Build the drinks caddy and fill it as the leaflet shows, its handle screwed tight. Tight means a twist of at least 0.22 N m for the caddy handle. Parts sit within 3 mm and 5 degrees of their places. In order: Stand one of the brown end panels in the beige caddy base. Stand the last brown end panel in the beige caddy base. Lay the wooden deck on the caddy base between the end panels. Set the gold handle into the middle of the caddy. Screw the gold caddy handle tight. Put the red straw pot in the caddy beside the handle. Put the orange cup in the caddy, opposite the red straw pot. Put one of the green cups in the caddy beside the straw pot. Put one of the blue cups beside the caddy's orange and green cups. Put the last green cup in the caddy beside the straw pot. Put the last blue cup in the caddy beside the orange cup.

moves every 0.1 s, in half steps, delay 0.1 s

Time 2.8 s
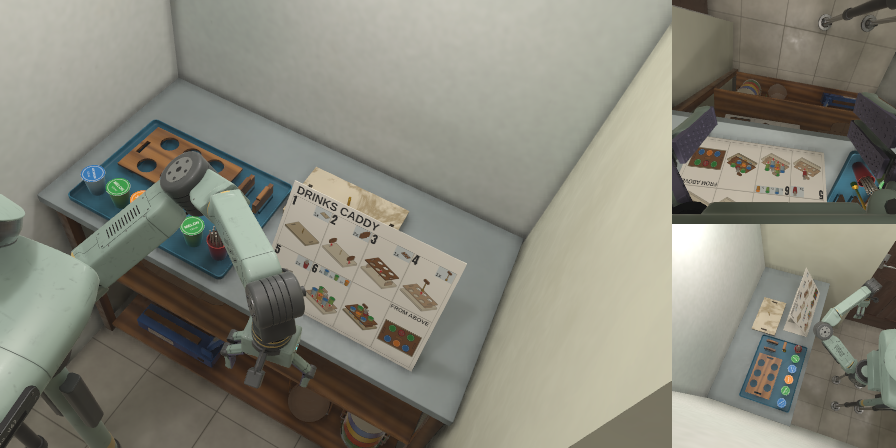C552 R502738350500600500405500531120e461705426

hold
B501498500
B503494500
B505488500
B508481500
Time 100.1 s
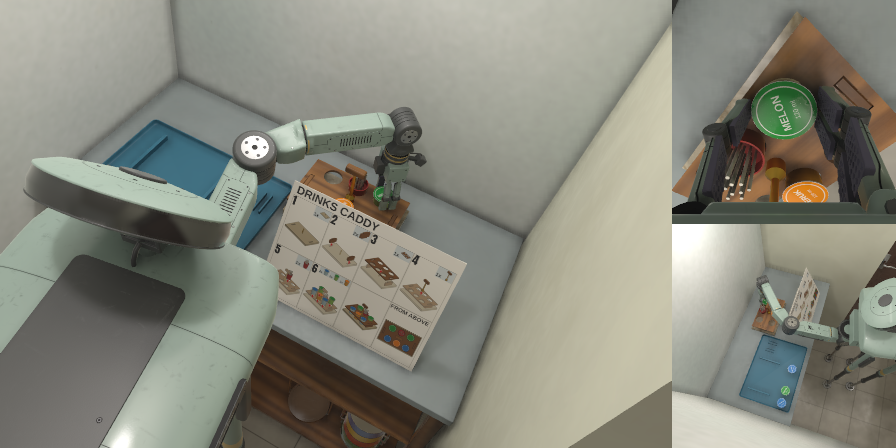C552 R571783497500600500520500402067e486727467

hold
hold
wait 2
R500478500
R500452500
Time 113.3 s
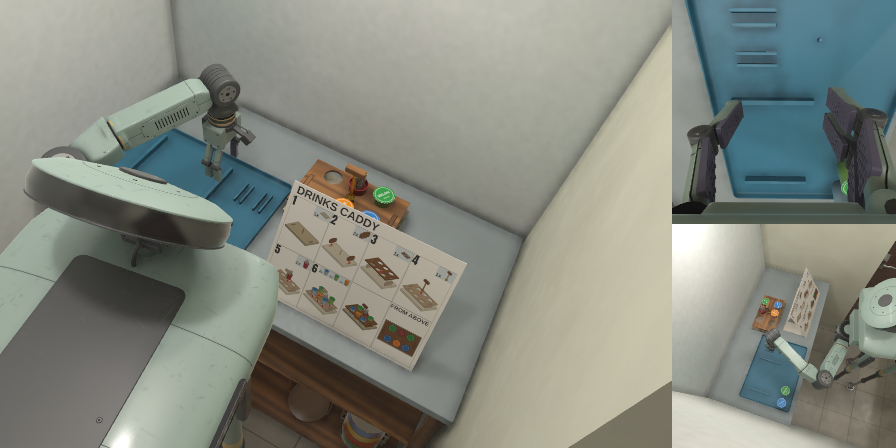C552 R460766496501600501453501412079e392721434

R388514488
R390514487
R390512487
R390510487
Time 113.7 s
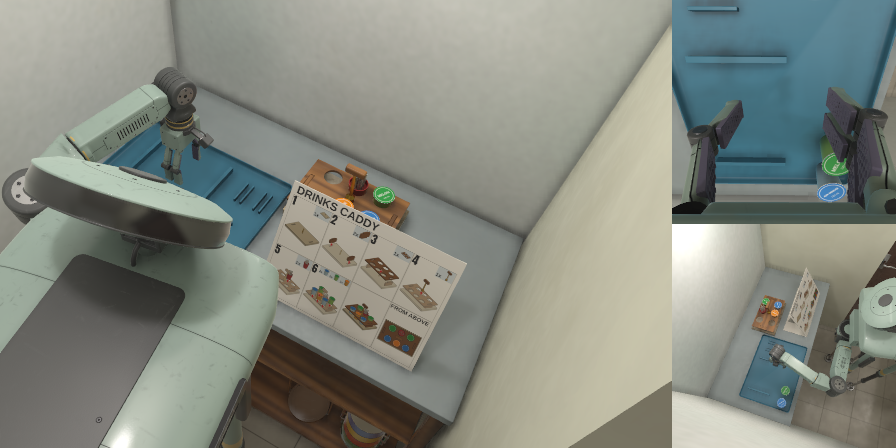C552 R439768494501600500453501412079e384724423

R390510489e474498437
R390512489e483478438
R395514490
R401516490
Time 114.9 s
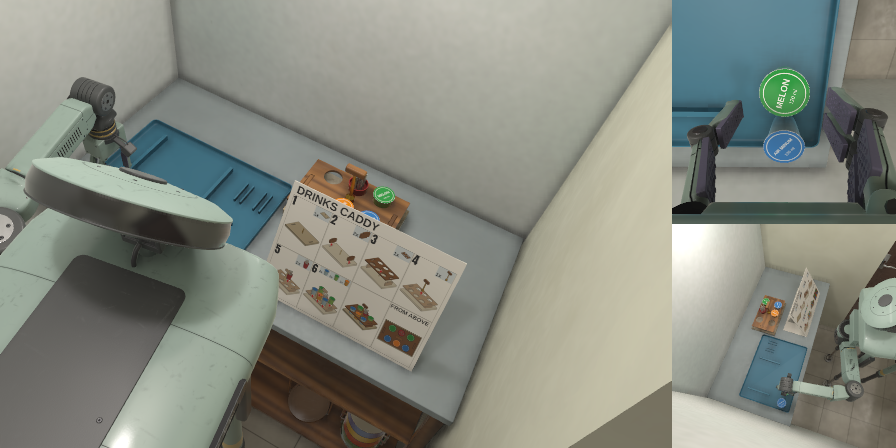C552 R399775490500600500453500412079e376727403

R502540499
R502542499
R500536500
R500528500
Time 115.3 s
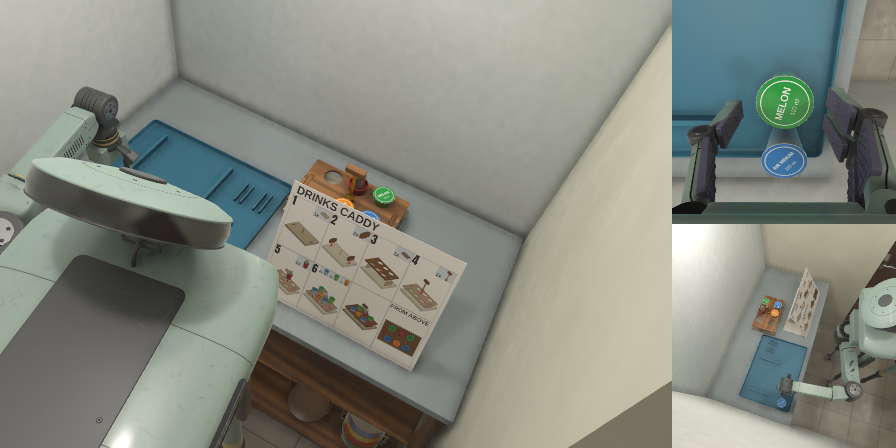C552 R399783490500600500453500412079e375730403

R500514500
hold
hold
R500500500500500500477
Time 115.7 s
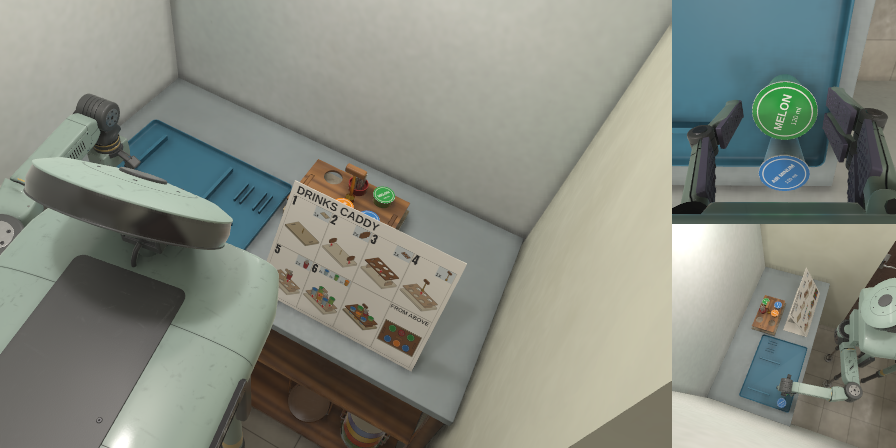C552 R399786490500600500453500412079e375732403

hold
hold
hold
hold
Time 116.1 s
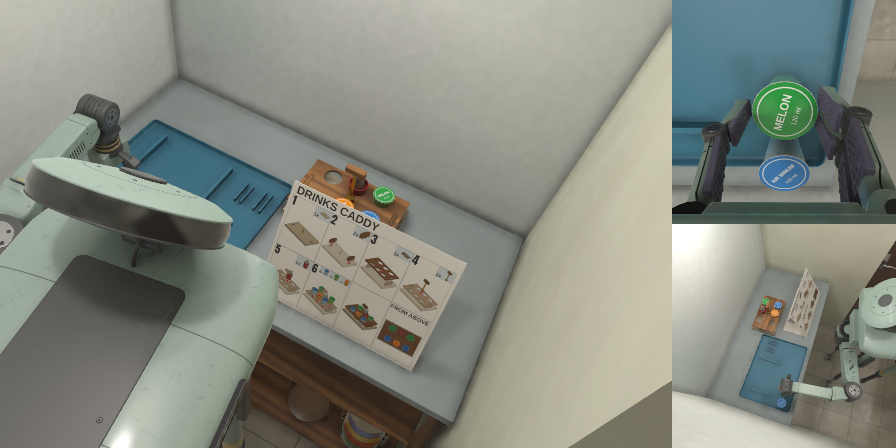C552 R399786490500600500453500412060e375732403

hold
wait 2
R503476501
R511454502
R538440506
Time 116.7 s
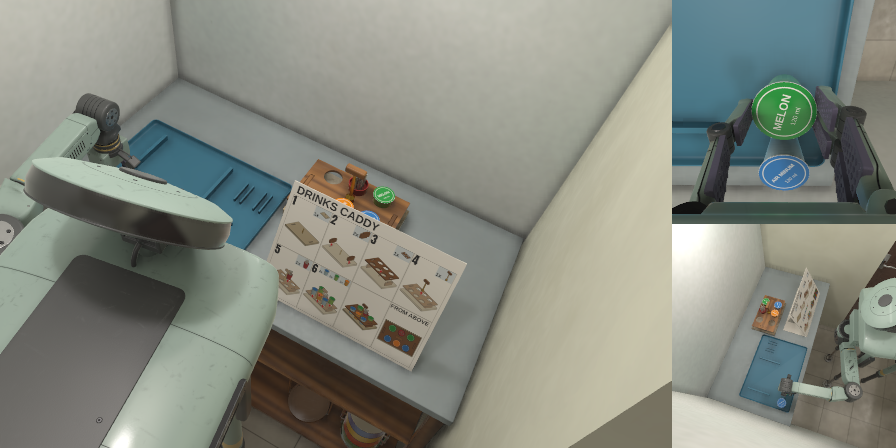C552 R399785490500600500453500412058e375732403

R565436511
R586444517
R597452517
R603462517
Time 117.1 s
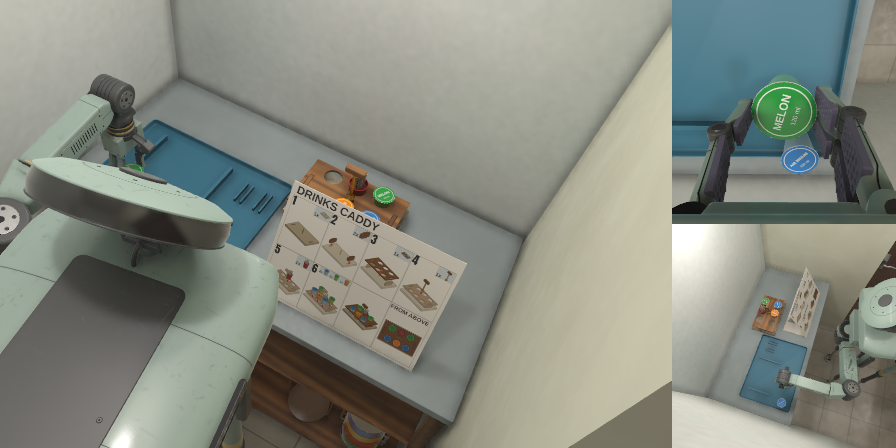C552 R411772492500600500453500412058e378724409

R606466519
R606474521
R606476521
R610480519
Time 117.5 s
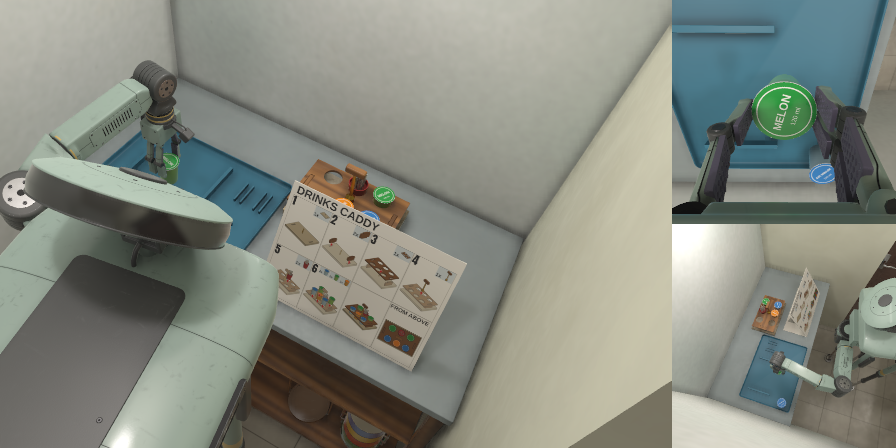C552 R436764497500600500453500412058e387717425

R610482519
R610486519
R611488521
R608492520
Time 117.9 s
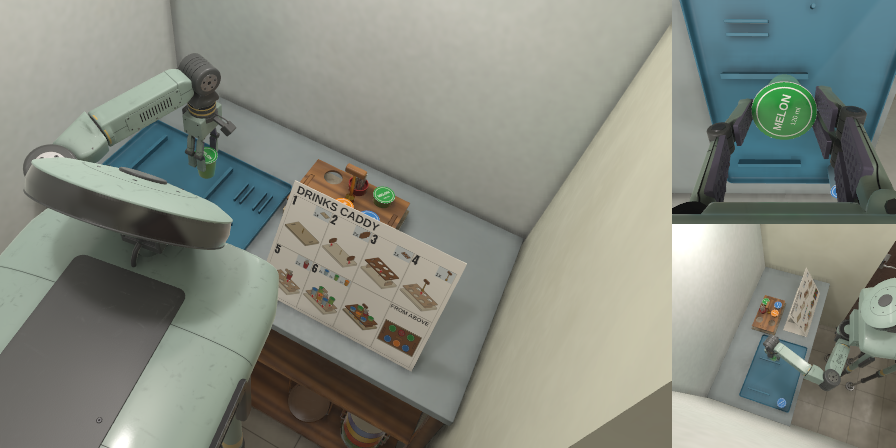C552 R460761501500600500453500412058e399713439

R610494519
R608496520
R610498519
R608500518
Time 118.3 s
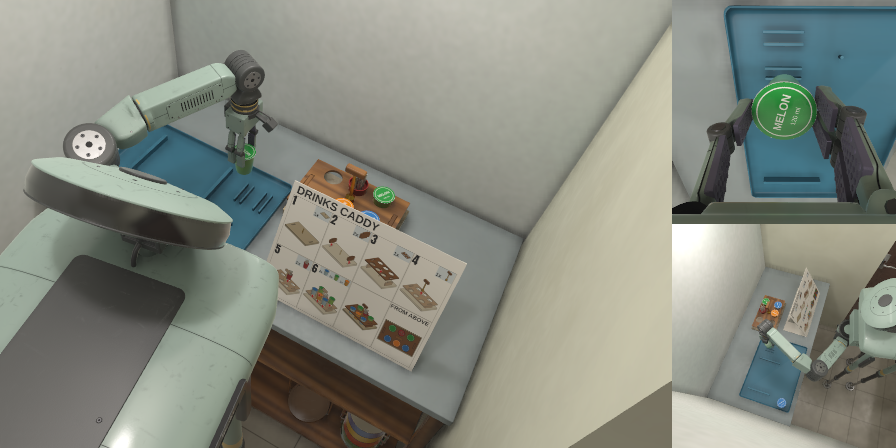C552 R483760505500600500453500412058e415712451

R610502519
R610506519
R610508519
R611512521
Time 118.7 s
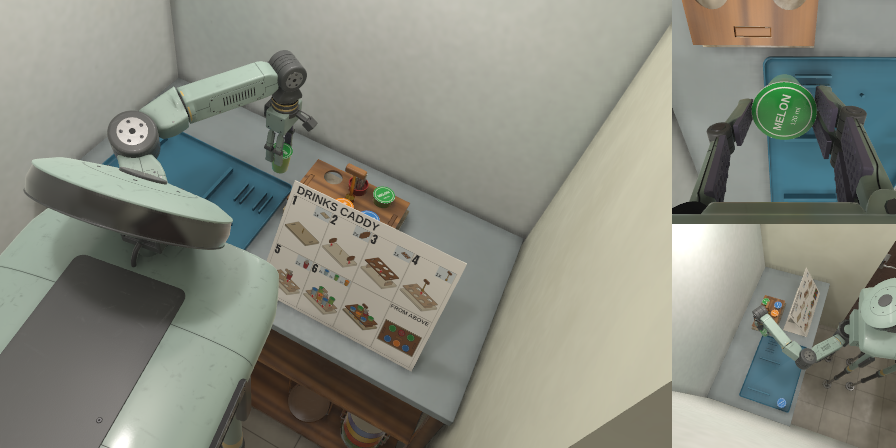C552 R506761509500600500453499412058e434712461

R611514521
R604518519
R597522517
R570522514
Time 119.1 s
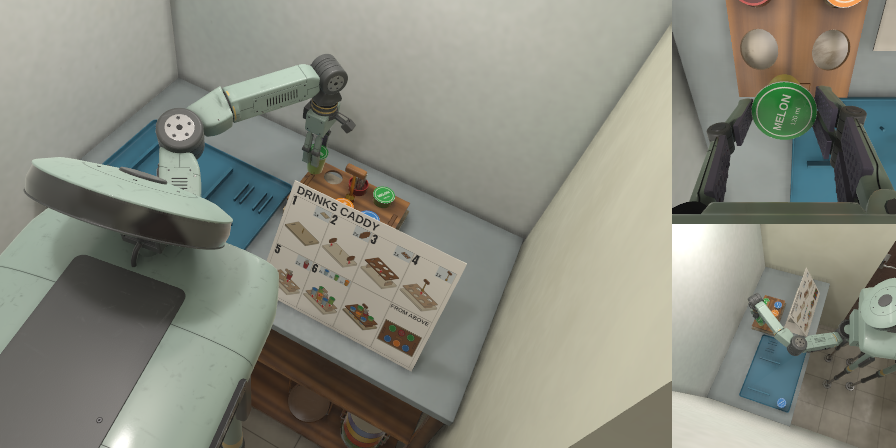C552 R529764513500600499453499412058e456715467

R548518509
R519510506
R505504502
R500500500
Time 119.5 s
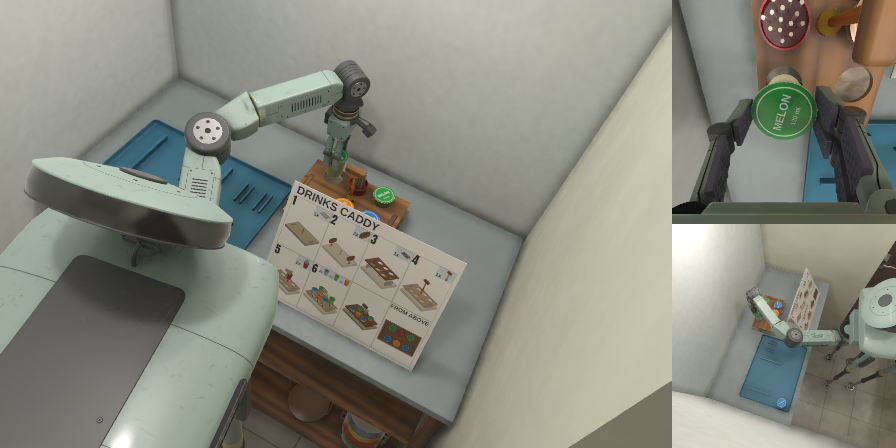C552 R538767515500600500453500412058e462717467

hold
R500502500
R499520498
R499542498
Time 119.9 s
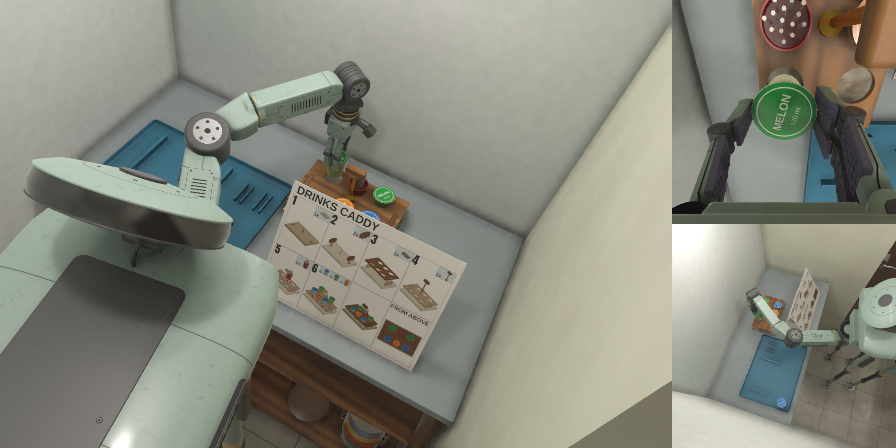C552 R538769514500600500453500412058e461718468

R499556498
R500556500
R498546501
R500532500
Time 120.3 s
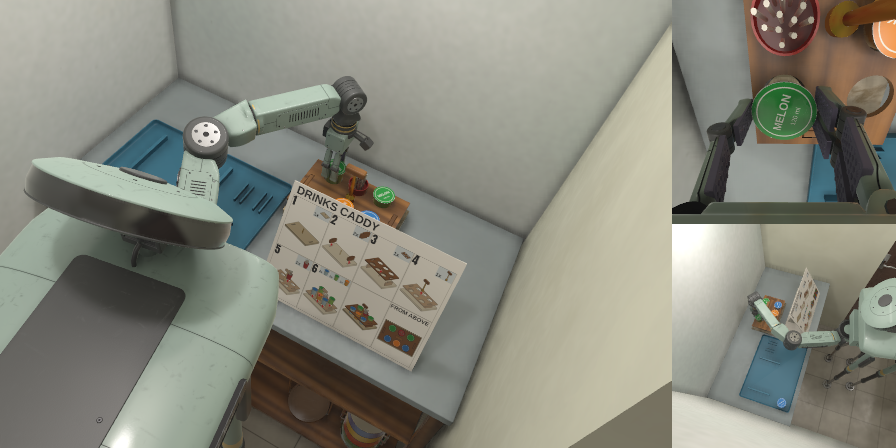C552 R538781514500600500453500412058e460723469

R500514500
R500504500
hold
hold
R500500500500500500514
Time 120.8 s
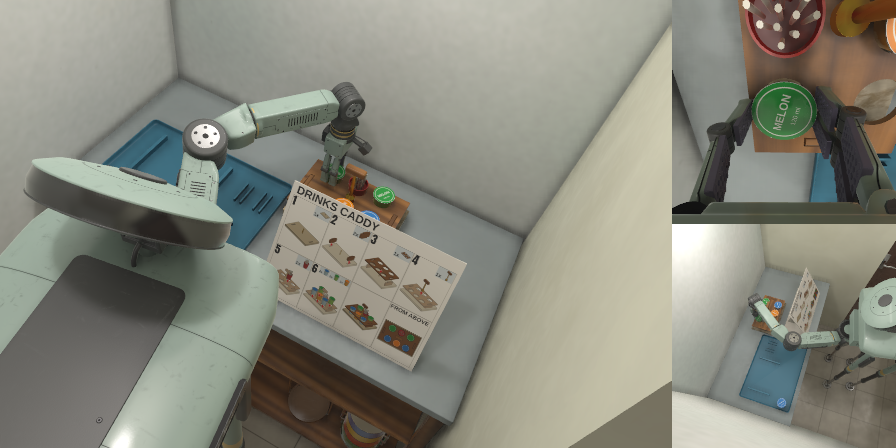C552 R538783514500600500453500412058e459724469

hold
hold
hold
hold
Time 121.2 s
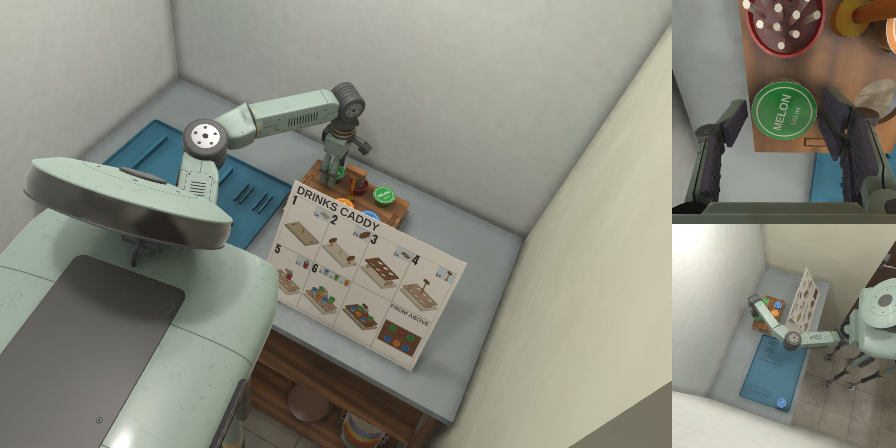C552 R538783514500600500453500412072e459724469

hold
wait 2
R500478500
R496456499
R478442497
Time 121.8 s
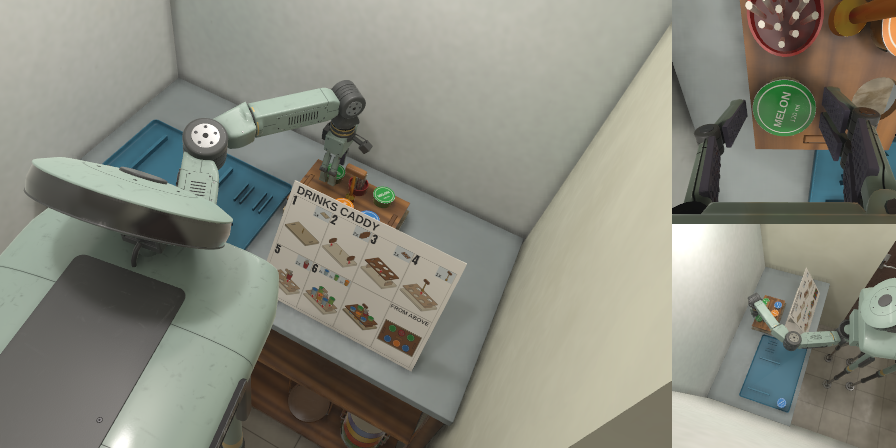C552 R538780515500600500453500412072e460723469

R454444495500500500507
R425450492
R408458489e419468479
R396468491e411472474
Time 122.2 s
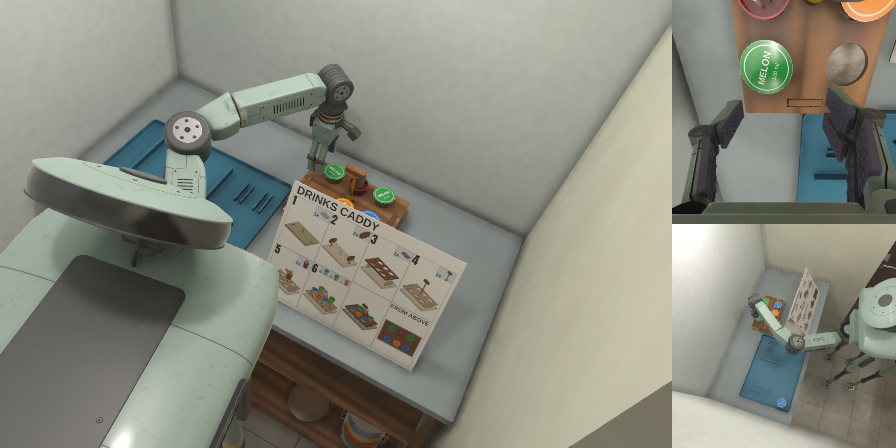C552 R526769513500600501453501412079e451717467

R393474490
R393482490
R390484489
R392488488
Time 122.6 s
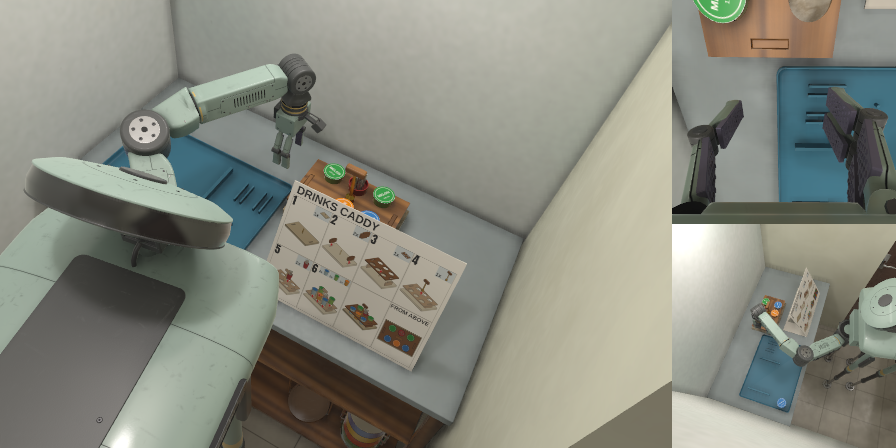C552 R504763511501600501453501412079e432713460

R391492491
R389494490
R393496490
R390498489
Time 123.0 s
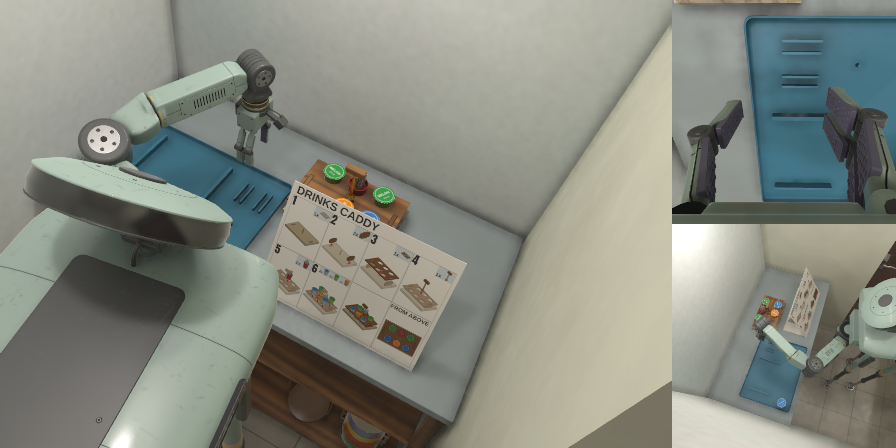C552 R481762509501600501453501412079e414712451

R393500490
R391502491
R393504490
R390506489
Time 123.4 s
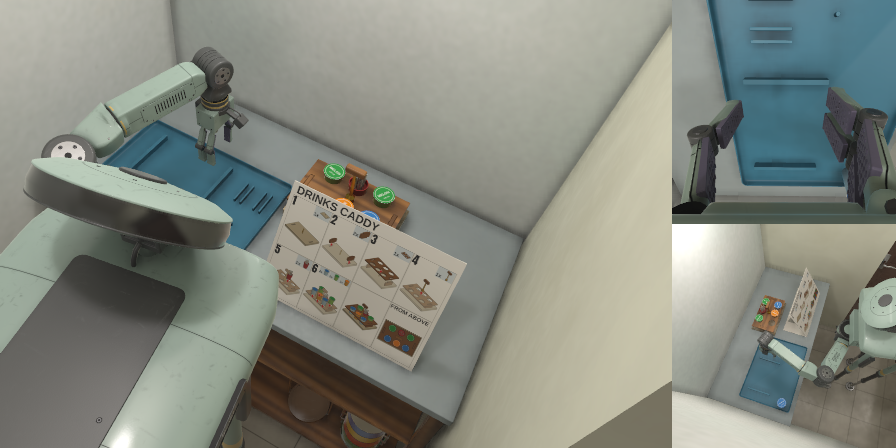C552 R458762507501600501453501412079e400714440

R389508490
R393508490
R393510490
R391512491
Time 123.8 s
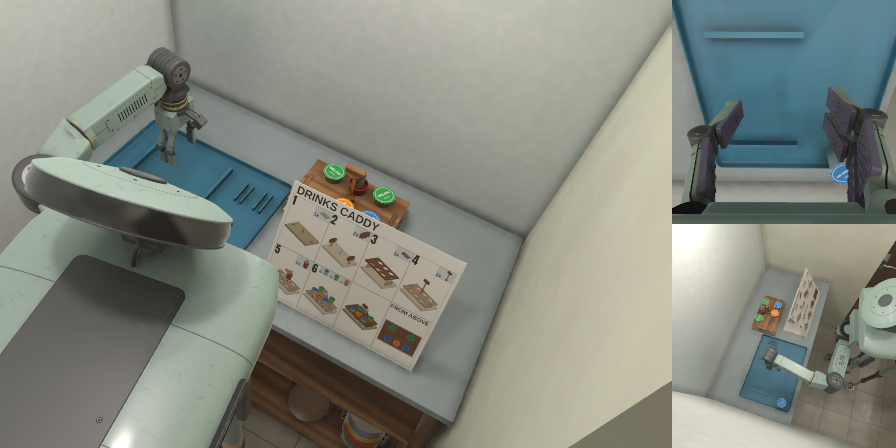C552 R435763504501600500453501412079e390717429

R391514491e472508455
R393516490
R391518491
R395520490
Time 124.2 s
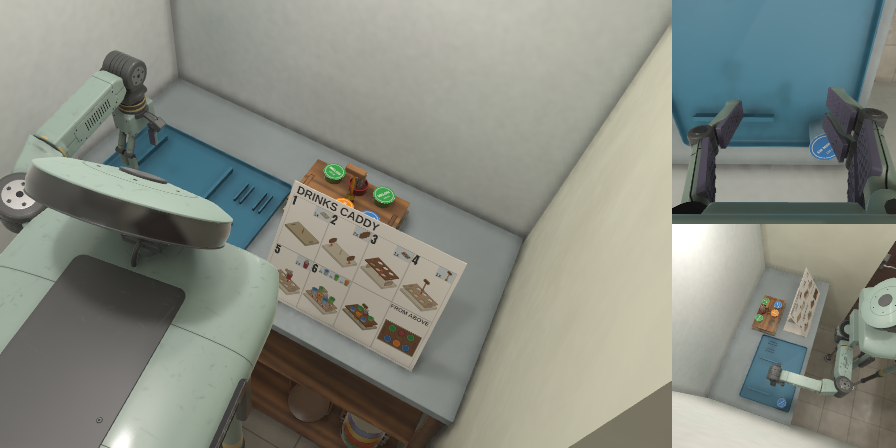C552 R411766502501600500453501412079e383720419

R395522490
R400526492
R409528493
R430526492
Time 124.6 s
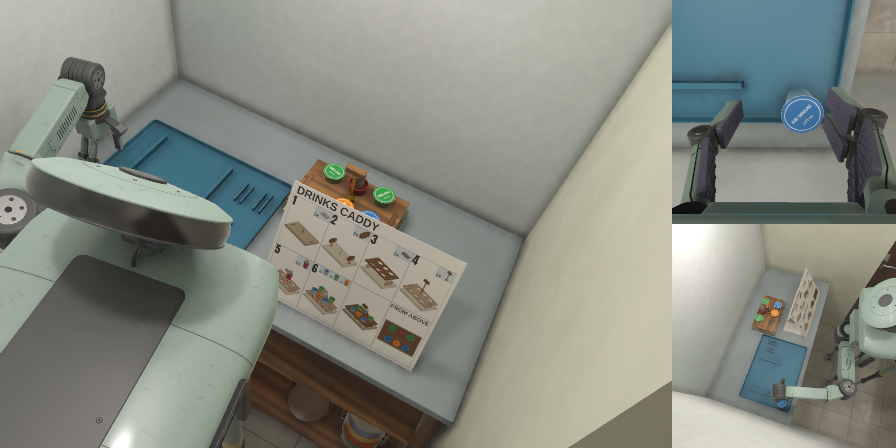C552 R387772500501600500453500412079e379725411

R454522495
R478512499
hold
hold
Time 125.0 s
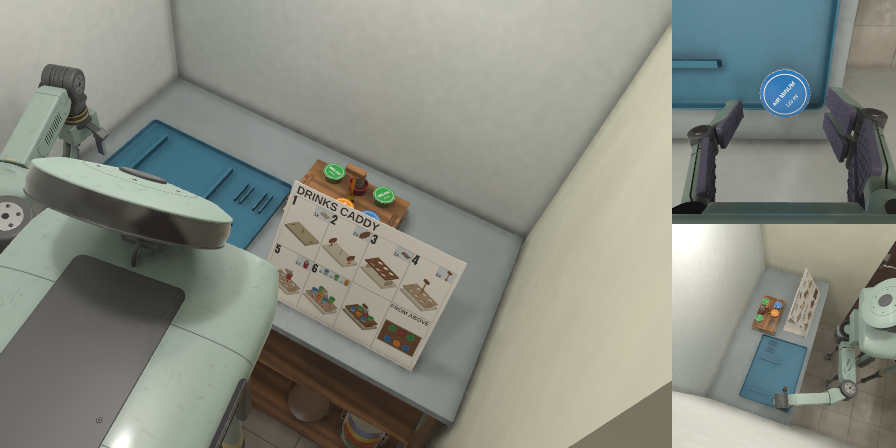C552 R381775500501600500453501412079e378727410

hold
R500514500
R499530498
R499542498
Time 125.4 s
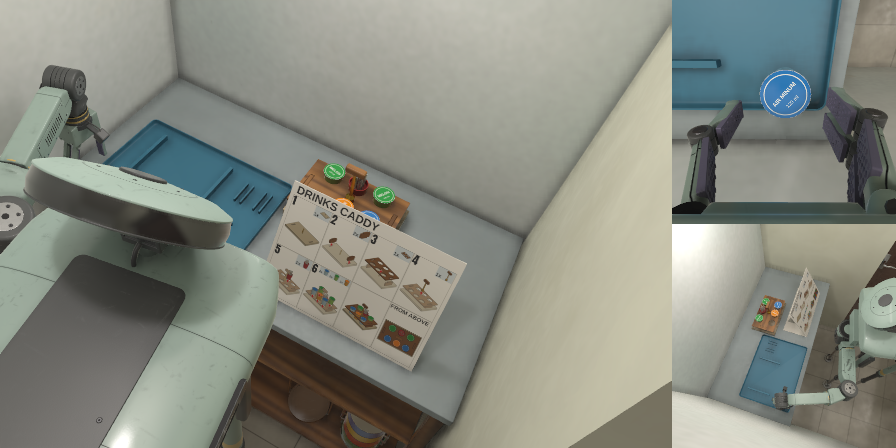C552 R381777499500600500453500412079e378727410

R502542499
R502536499
R500526500
R500512500
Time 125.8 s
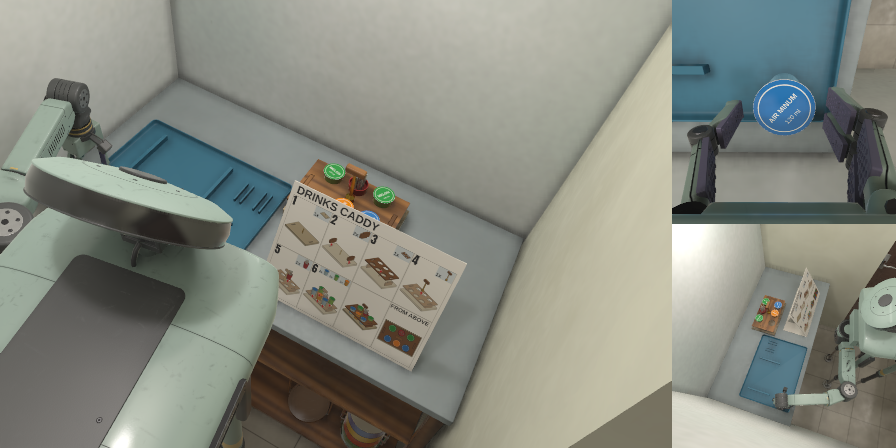C552 R381786499500600500453500412079e376732409

R500504500
hold
R500500500500500500477
hold
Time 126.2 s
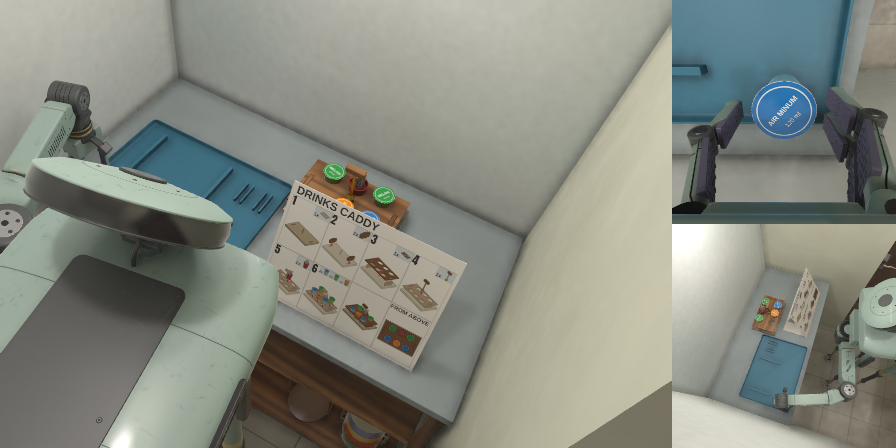C552 R381786499500600500453500412078e376732409

hold
hold
hold
hold
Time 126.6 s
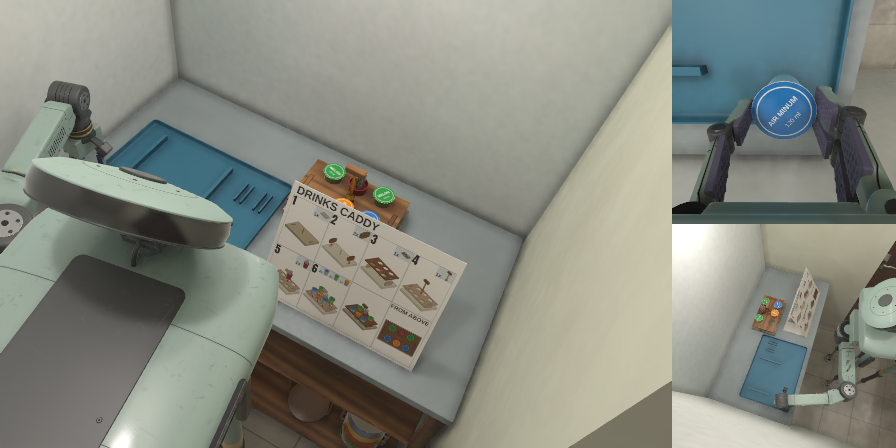C552 R381786499500600500453500412058e376732409

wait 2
R504478501
R513454500
R540436499
R569434497
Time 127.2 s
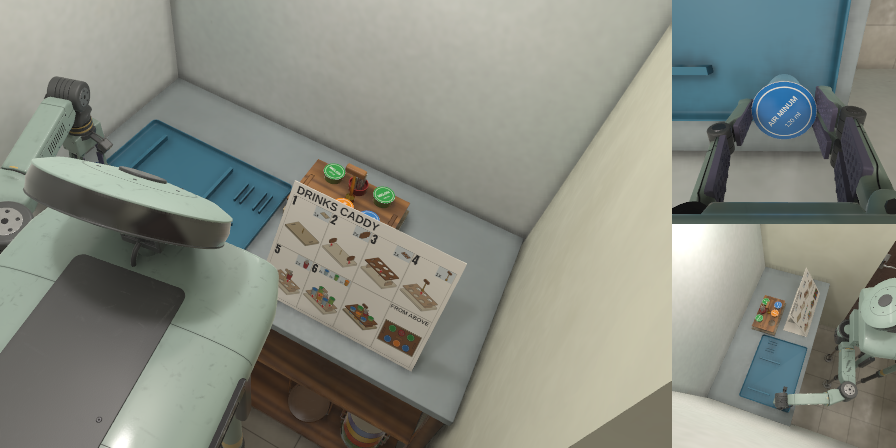C552 R382782499500600500453500412058e377730409

R594440497
R604452494
R608462495
R608468495
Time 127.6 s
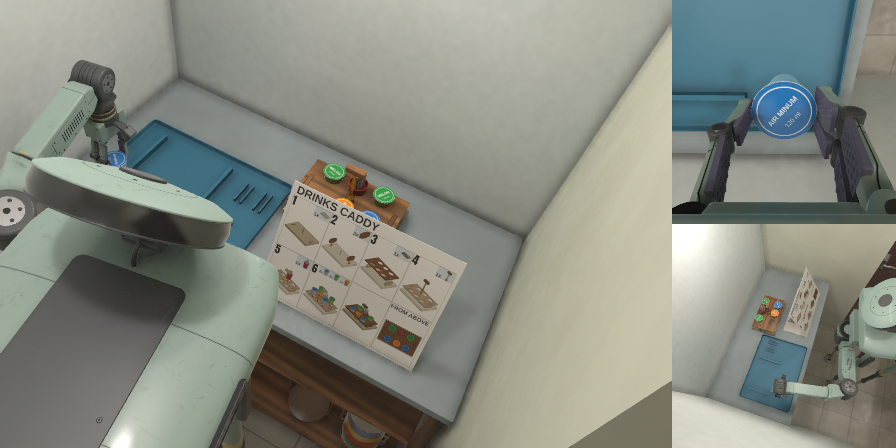C552 R400769498500600500453500412058e379723411

R613472495
R611476496
R613480495
R613484495
